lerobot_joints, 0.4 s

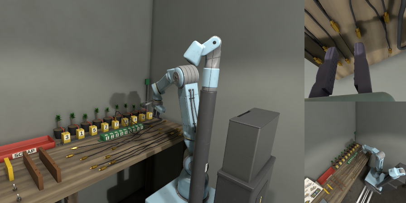R joints -33 9 -54 111 -9 55 59, 475 -134 141, 24 -15 -96, 96 -10 25, 24. Torso joints 327. Base. Camera -342 725 510, 68 -69 -23, -70 -71 5
{"j1.pos": -32.6, "j2.pos": 9.1, "j3.pos": -54.3, "j4.pos": 111.3, "j5.pos": -9.2, "j6.pos": 55.5, "j7.pos": 58.6, "grip.pos": 34, "t1.pos": 327.2, "forward.pos": 0.0, "left.pos": 0.0, "turn_left.pos": 0.0}

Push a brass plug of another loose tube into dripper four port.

{"j1.pos": -39.4, "j2.pos": 17.3, "j3.pos": -57.6, "j4.pos": 116.8, "j5.pos": -24.9, "j6.pos": 49.4, "j7.pos": 66.9, "grip.pos": 33, "t1.pos": 327.1, "forward.pos": -0.1, "left.pos": -0.1, "turn_left.pos": 0.0}
